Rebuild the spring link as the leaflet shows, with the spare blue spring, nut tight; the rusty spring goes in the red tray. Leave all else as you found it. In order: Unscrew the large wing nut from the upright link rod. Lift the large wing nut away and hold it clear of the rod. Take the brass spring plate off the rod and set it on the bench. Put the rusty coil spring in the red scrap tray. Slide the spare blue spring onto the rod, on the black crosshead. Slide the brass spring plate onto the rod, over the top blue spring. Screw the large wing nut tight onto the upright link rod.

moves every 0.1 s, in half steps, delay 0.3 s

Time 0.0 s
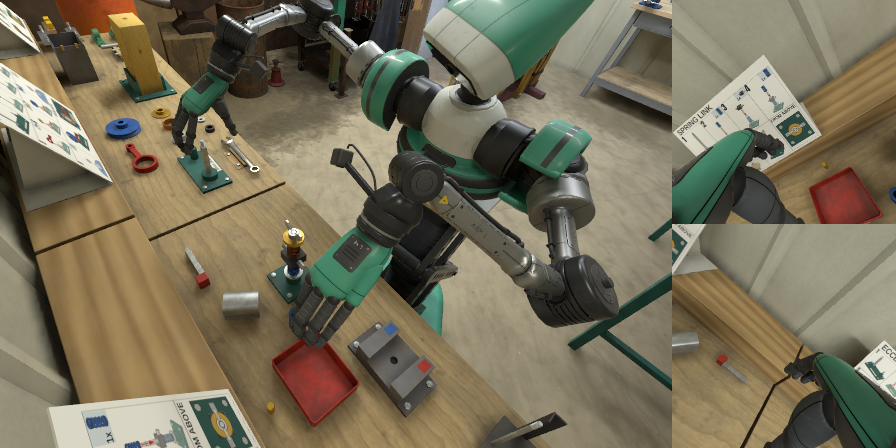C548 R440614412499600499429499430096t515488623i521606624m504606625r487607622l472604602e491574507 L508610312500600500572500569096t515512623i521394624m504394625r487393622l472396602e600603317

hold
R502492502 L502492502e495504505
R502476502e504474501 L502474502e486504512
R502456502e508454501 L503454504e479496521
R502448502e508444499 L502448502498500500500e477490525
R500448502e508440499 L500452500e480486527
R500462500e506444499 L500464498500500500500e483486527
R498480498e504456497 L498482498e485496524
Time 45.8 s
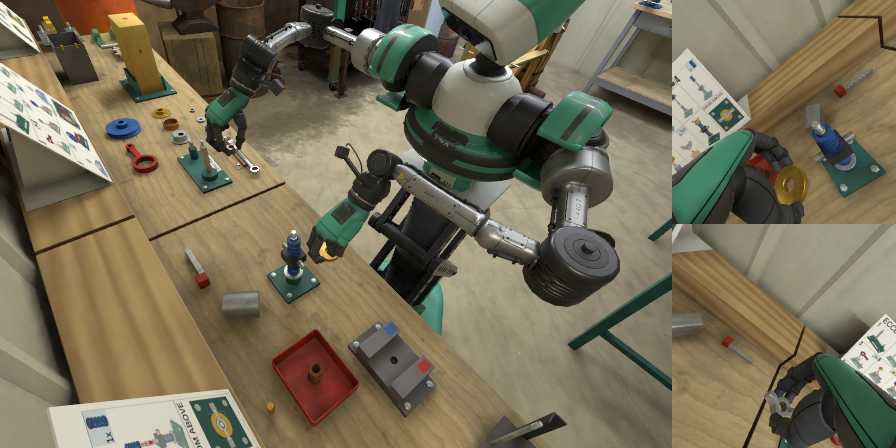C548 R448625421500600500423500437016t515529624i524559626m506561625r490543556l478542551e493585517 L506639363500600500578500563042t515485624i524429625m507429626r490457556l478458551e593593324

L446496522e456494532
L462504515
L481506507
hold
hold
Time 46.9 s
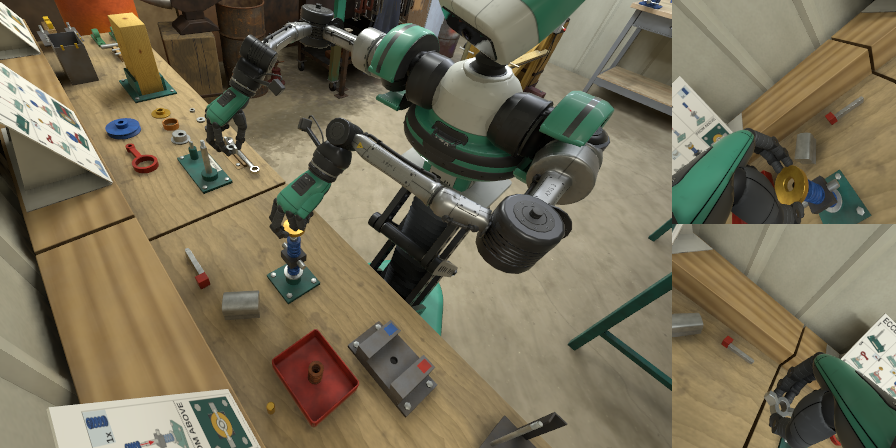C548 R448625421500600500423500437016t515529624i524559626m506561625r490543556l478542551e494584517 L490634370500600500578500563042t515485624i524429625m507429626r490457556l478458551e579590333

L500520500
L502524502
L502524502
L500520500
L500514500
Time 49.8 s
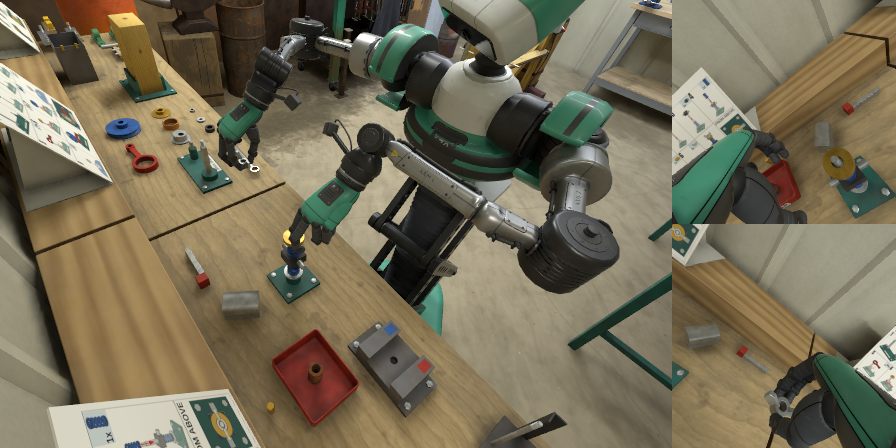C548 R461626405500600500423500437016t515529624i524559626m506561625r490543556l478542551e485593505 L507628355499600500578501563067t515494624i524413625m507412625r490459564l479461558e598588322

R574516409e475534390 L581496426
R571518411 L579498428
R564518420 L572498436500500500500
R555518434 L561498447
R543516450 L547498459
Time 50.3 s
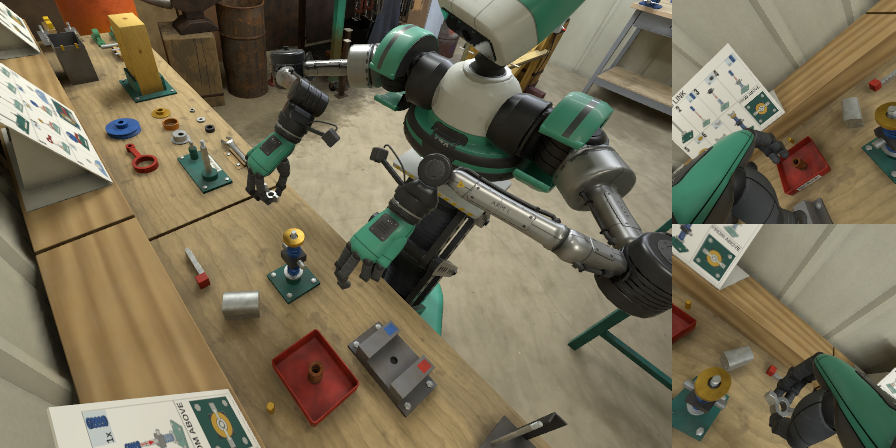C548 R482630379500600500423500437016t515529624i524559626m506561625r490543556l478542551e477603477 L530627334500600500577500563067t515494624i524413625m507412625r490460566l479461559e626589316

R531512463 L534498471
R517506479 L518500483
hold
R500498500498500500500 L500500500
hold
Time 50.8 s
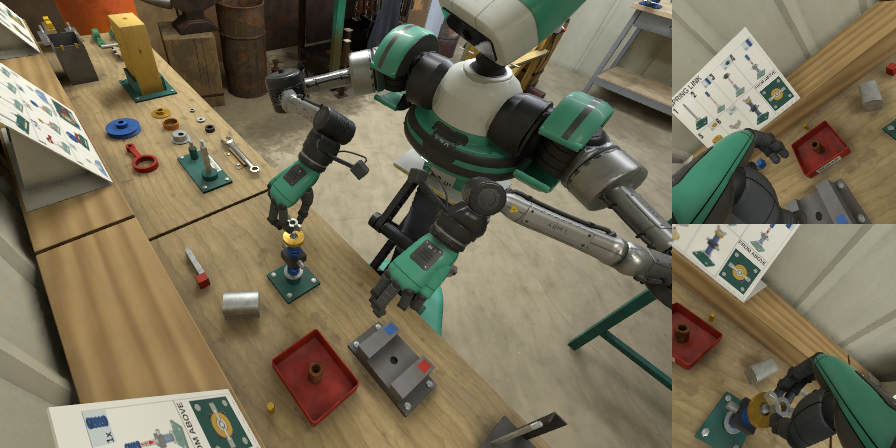C548 R491634369500600501423500437016t515529624i524559626m506561625r490543556l478542551e478608461 L540626326500600500577500563067t515494624i524413625m507412625r490460566l479461559e641589318

R500500500
R502504500
R502508500
R502512500
R500516500
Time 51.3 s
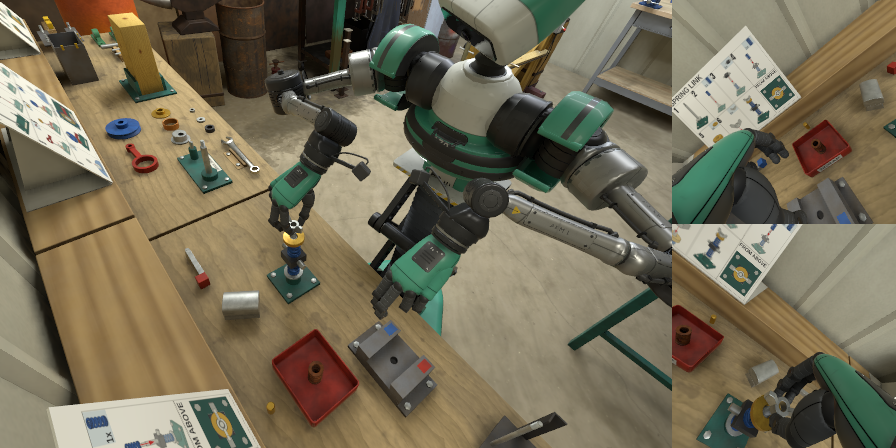C548 R491634369500600500423500437016t515529624i524559626m506561625r490543556l478542551e478608461 L540627326500600500577500563067t515494624i524413625m507412625r490460566l479461559e641589318

R500514500
R500510500
hold
R500502502
hold
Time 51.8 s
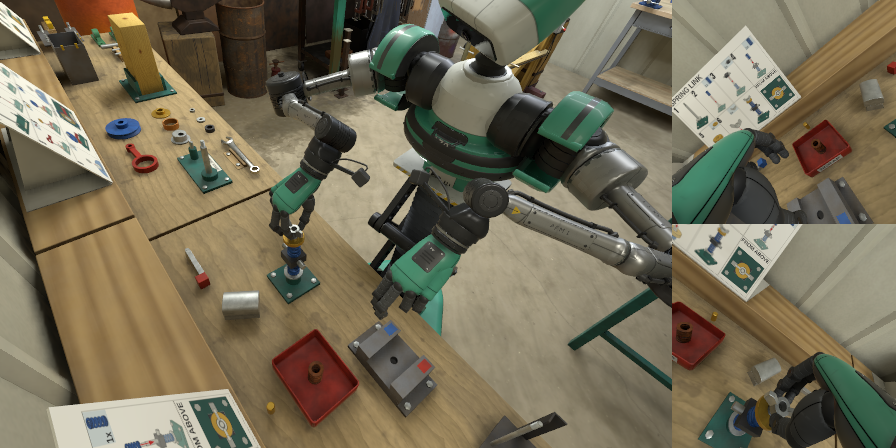C548 R491637368500600500423500437016t515529624i524559626m506561625r490543556l478542551e479609462 L540627326500600500577500563067t515494624i524413625m507412625r490460566l479461559e641589318

hold
R500498500t502514497i499491497m500494498
Rt501505499i500497499m500498499
R504496499t500499500i500501500m500501500
R508494499i499502500m500501500
R509492491t500498500i499502500m500501500
R507490481t500498500i499502500m500501500
R502494471t500494500i500507500m500505499r500499501l500499501
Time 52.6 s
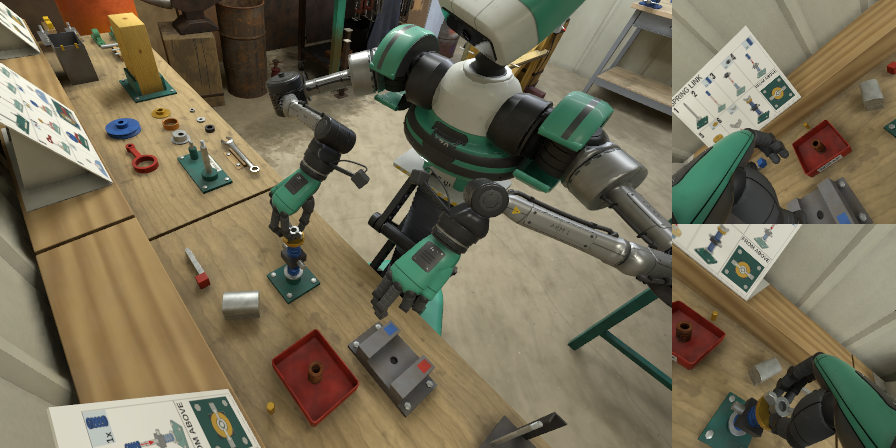C548 R491638368500600500423500437019t515528624i524561626m506563626r490543556l478542551e479609462 L540627326500600500577500563067t515494624i524413625m507412625r490460566l479461559e641589318

R493498467t500490500i500513499m500512499r500499502
R481500464t500485500i500517500m500516500r500498506l501498505e503492475
R471500468t500488500i500515500m501514500r500499504l500499503e501490482
R458500476t501493500m501508500r500498507l501498506
R450502489t501499500r500499505
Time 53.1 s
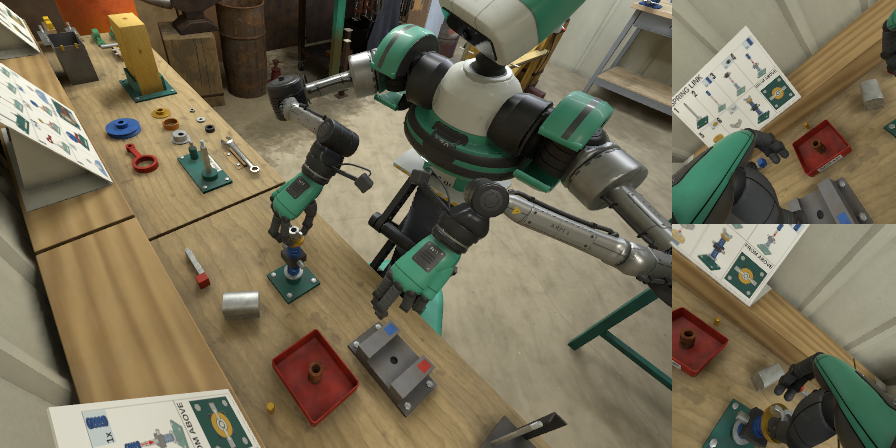C548 R492636362500600500423500437036t515520624i523571625m506572625r490542557l478541552e480609455 L540627326500600500577500563067t515494624i524413625m507412625r490460566l479461559e641589318

R445500510l501499504
R450500531t499504500r500500502
R471502552t494505500
R501502563t492504500
R533500552t491501499
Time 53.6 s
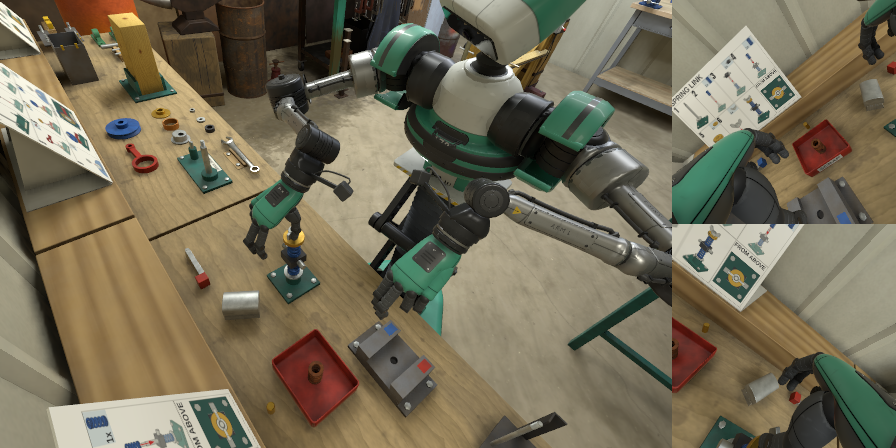C548 R480636360500600500422500437059t521508625i523583626m506583625r490540565l479539559e479607458 L540627325500600500577500563067t515494624i524413625m507412625r490460566l479461559e641589318

R555500531t492498499
R560500496e501502480
R552502469t499495500
R527500448t502495500
R502500441t504496501
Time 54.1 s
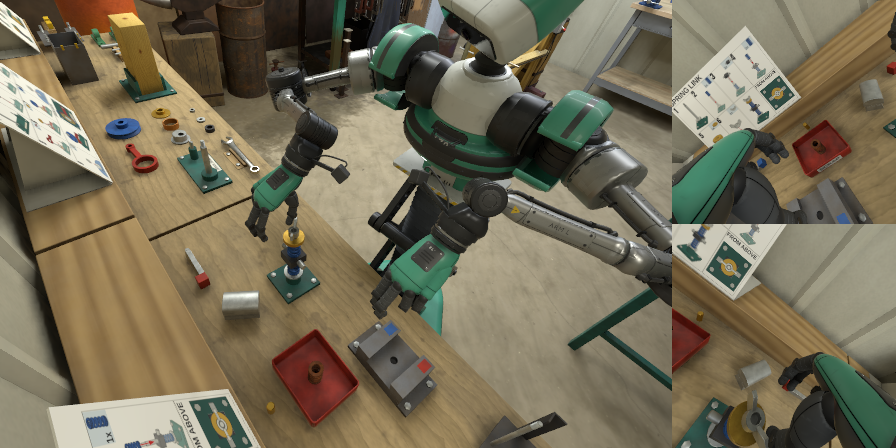C548 R485637370500600499422499437053t511515624i523583626m506583625r490540566l479539559e478608464 L539626326500600500577500563067t515494624i524413625m507412625r490460566l479461559e641589318

R473500449t506498501
R451500468t507501501
R441500498t506505501
R445500526t504507500
R464500549t500509500
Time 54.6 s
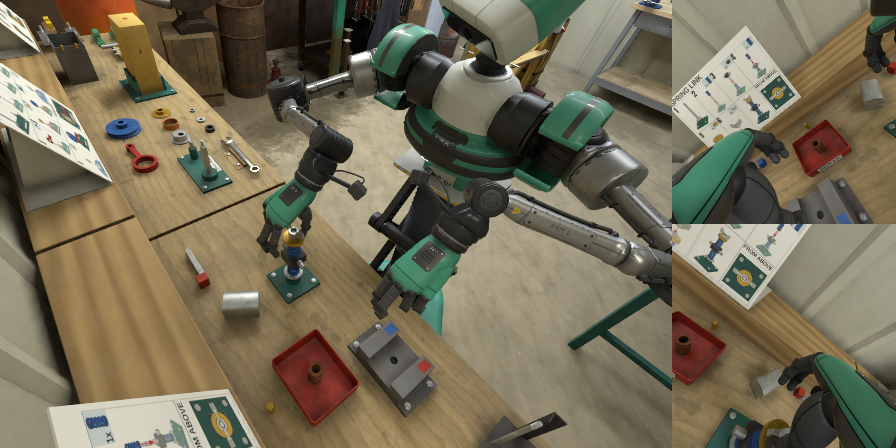C548 R487637358500600500423500436063t512504624i523583626m507583625r490540566l479539559e480608453 L540627326500600500577500563067t515494624i524413625m507412625r490460566l479461559e641589318

R490500562t497507500
R520502558t494505500e494494547
R546502542t493500500
R558502512t492496500
R558502484t495494500
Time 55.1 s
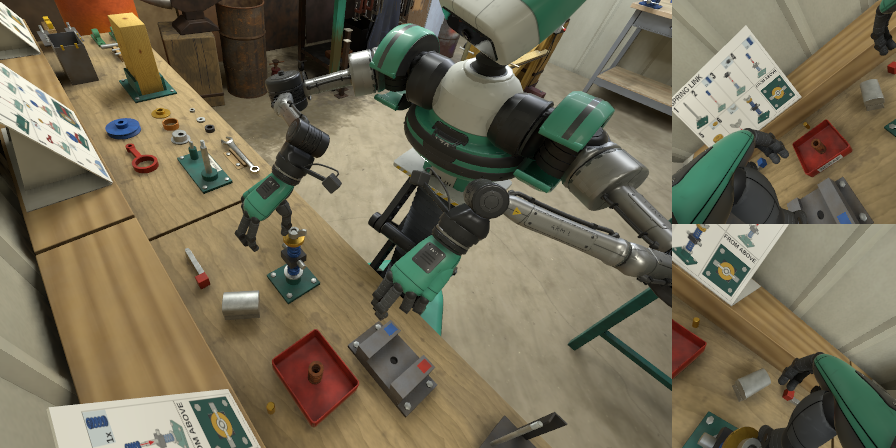C548 R479637366500600499422499437052t521515624i523583626m507583625r490540566l479539559e478607465 L540627325500600500577500563067t515494624i524413625m507412625r490460566l479461559e641589318

R540502456t498493500
R516500441t501494500
R486500443t504495500
R460500457t506499500
R443500486t506502501
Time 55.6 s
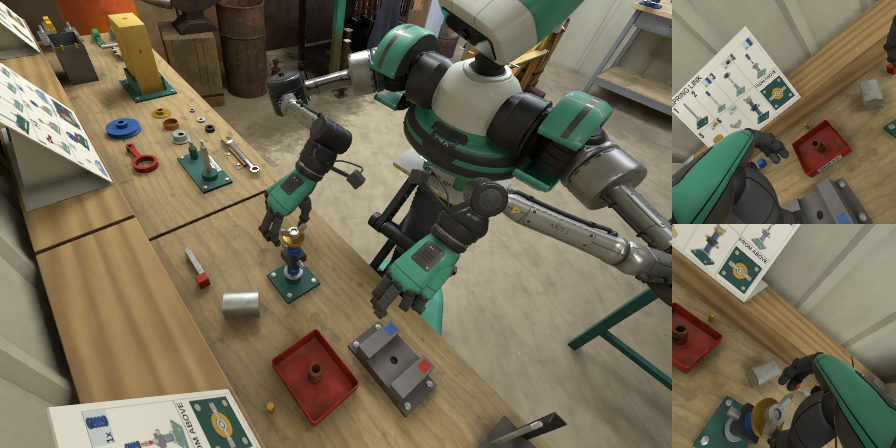C548 R490637364500600500423500437057t509511624i523583626m507583625r490540566l479539559e479609457 L540626326500600500577500563067t515494624i524413625m507412625r490460566l479461559e641589318

R441500512t505506501e492488529
R455500541t502508501
R476500558t497508500
R509502561t495506500
R535502552t493502499
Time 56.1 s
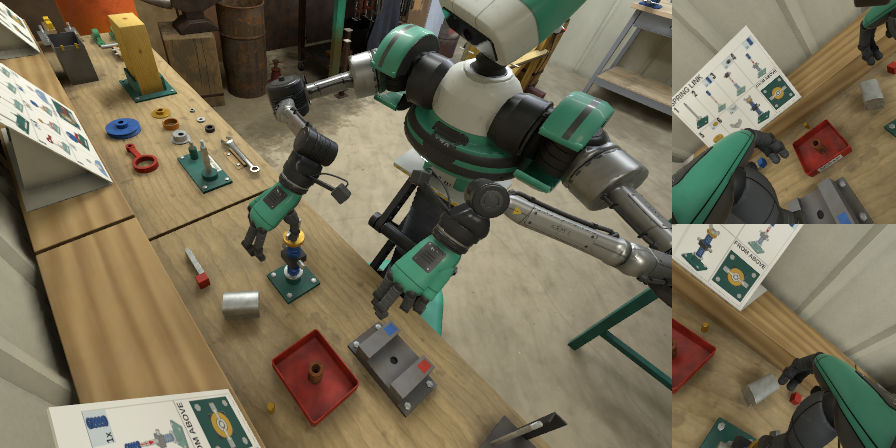C548 R480637359500600500423500437062t520506625i523583626m507583625r490540566l479539559e479607458 L540627326500600500577500563067t515494624i524413625m507412625r490460566l479461559e641589318

R554502527t492498499
R560500498t494495500
R550500465t497494500
R529500446t500494500
R496500444t503495500
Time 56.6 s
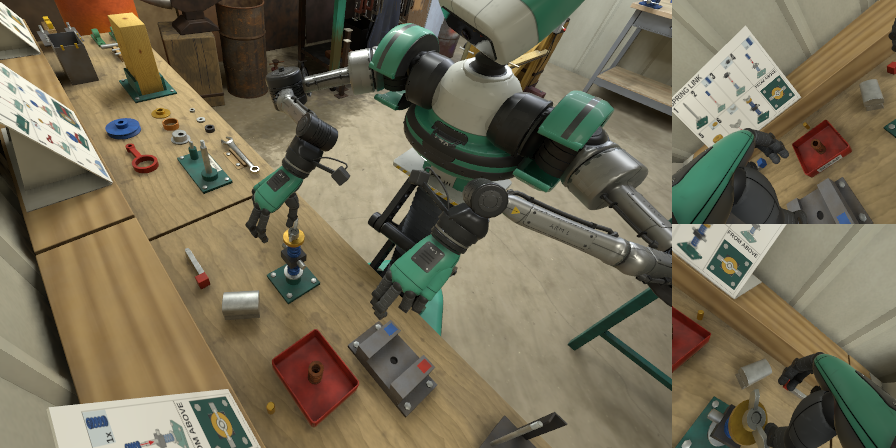C548 R485638369500600499422499437051t513516624i523583626m507583625r490540566l479539559e478608464 L539627326500600500577500563067t515494624i524413625m507412625r490460566l479461559e641589318

R473500453t505498500e502492467
R474500473t506501501
Rt506505501
Rt504506501
Rt503508500
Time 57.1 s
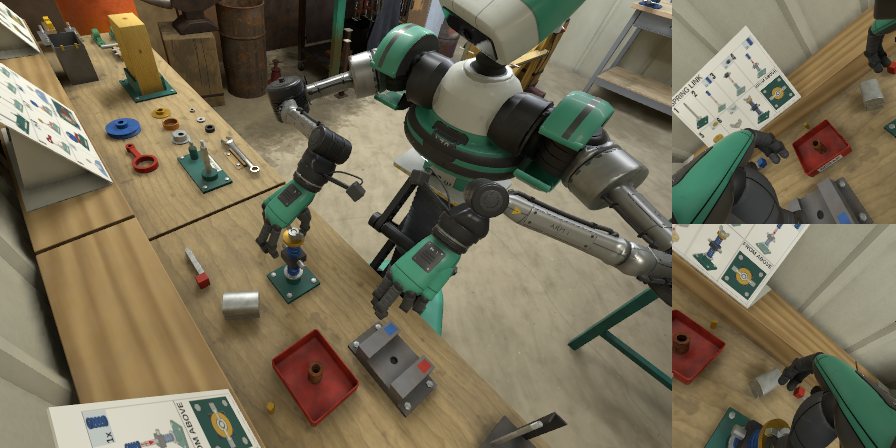C548 R487638358500600500423500437063t513505624i523583626m507583625r490540566l479539559e480608453 L540627326500600500577500563067t515494624i524413625m507412625r490460566l479461559e641589318

Rt501508500
R490500499t500508500
R466500501
R451500511t499506500
R454502533t498506500
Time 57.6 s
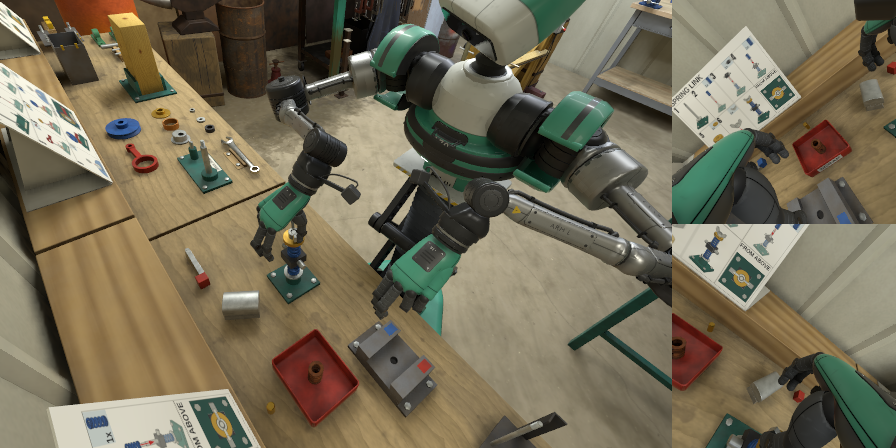C548 R486638358500600500423500437059t517509624i523583626m507583625r490540566l479539559e480608454 L540626326500600500577500563067t515494624i524413625m507412625r490460566l479461559e641589318

R475502552t497505500
R504500560t495503500
R529500552t494500500
R551502529t494496500
R559502500t496494500
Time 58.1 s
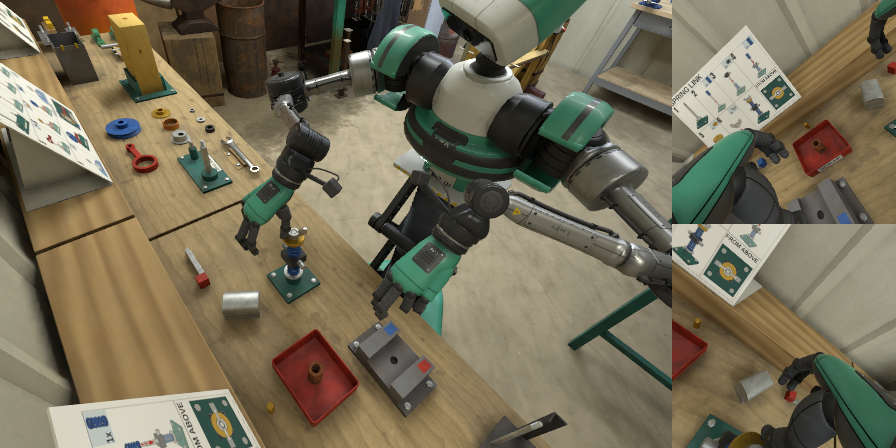C548 R478638364500600499422499437052t519516625i523583626m507583625r490540566l479539559e478608464 L540627325500600500577500563067t515494624i524413625m507412625r490460566l479461559e641589318

R552500469t499492500e504502455
R532500451t501493499
R507500449t503494500
R488500457t505497500
R474498469t506500500
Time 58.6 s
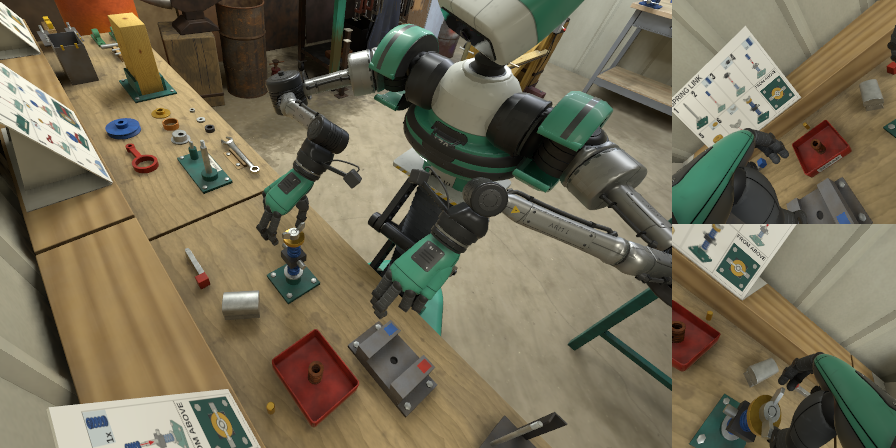C548 R490638365500600500423500437057t510511624i523583626m507583625r490540566l479539559e479609459 L540626326500600500577500563067t515494624i524413625m507412625r490460566l479461559e641589318

R469498480t506503500
R468500490t504506500
R471500496t503508500
R474500502t501510500
R476500503t498511500
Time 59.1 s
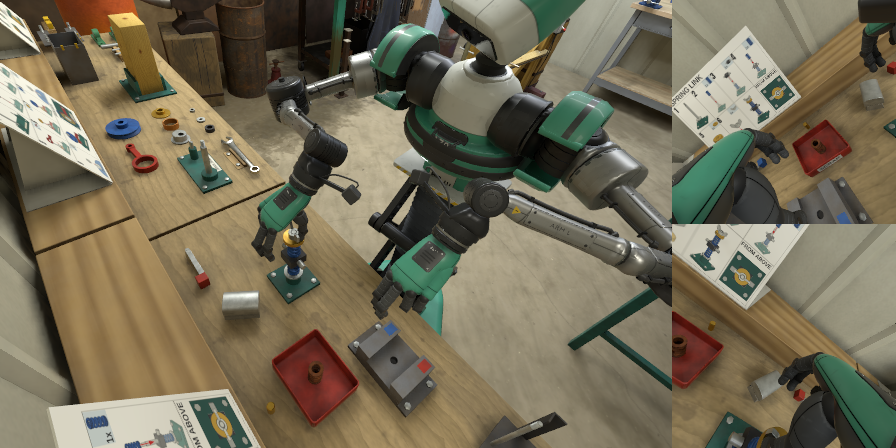C548 R486638358500600500423500436064t516503624i523583626m507583625r490540566l479539559e480609454 L540627326500600500577500563067t515494624i524413625m507412625r490460566l479461559e641589318

R480500505t496513500
R482500504t494515500
Rt492517500
Rt491519500
Rt489520500
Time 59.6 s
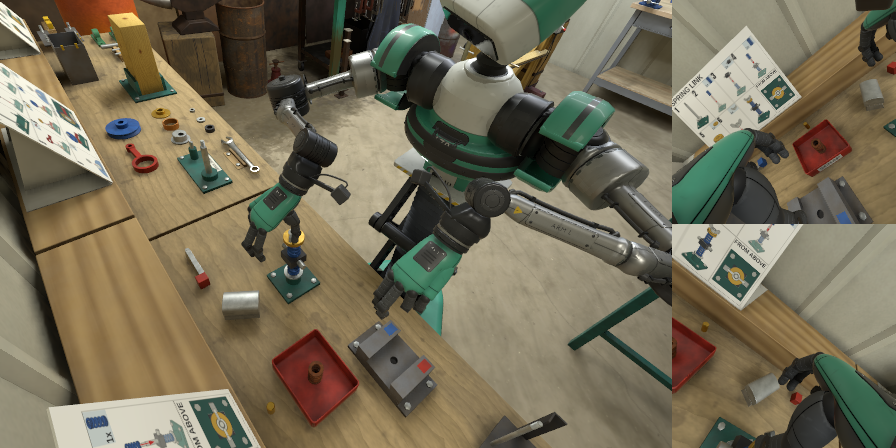C548 R482638358500600500423500436065t522502624i523583626m507583625r490540566l479539559e479608455 L540626326500600500577500563067t515494624i524413625m507412625r490460566l479461559e641589318

Rt488521499
Rt488522498
Rt488522498
R492500501t487523497
R508500501t487524497
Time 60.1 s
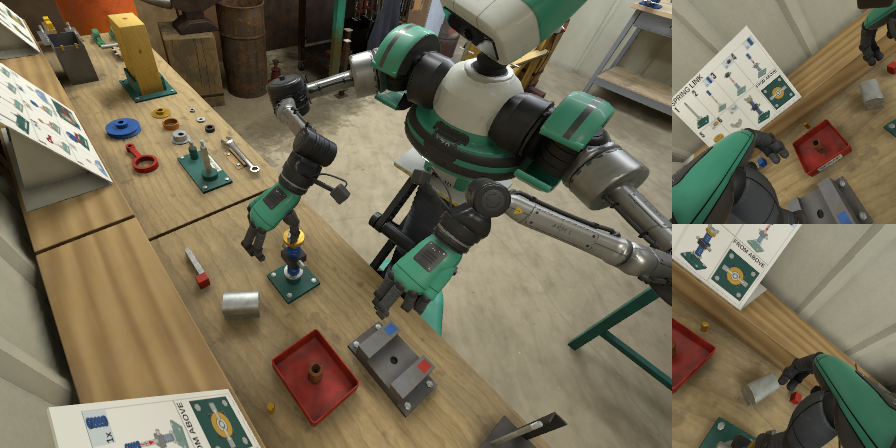C548 R482638358500600500423500437063t520505625i523583626m507583625r490540566l479539559e479608455 L540626326500600500577500563067t515494624i524413625m507412625r490460566l479461559e641589318

R518498501t488524497
R519492503
R513478504
R505458505t495509498
R499448508t496503499e494474497
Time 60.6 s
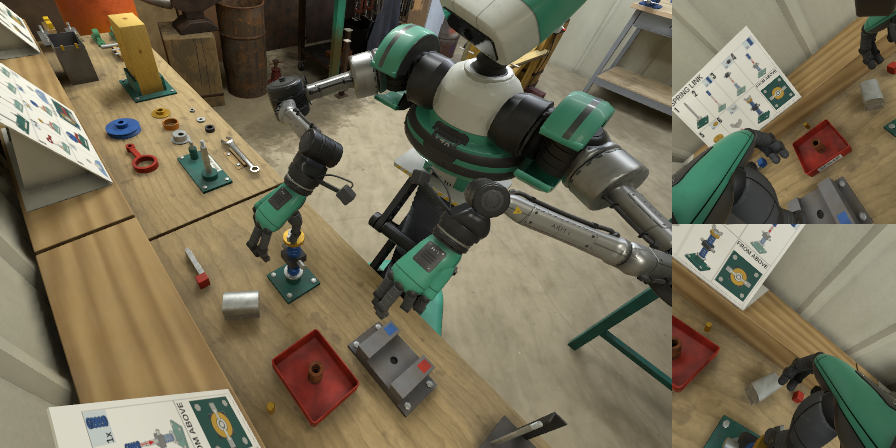C548 R486638358500600500422500437050t512518624i523583626m507583625r490540566l479539559e480609454 L540627326500600500577500563067t515494624i524413625m507412625r490460566l479461559e641589318

R496446515t498498499
R498452533t504489501
R500458557t507486502
R499466579t506488502
R497472595t504493501
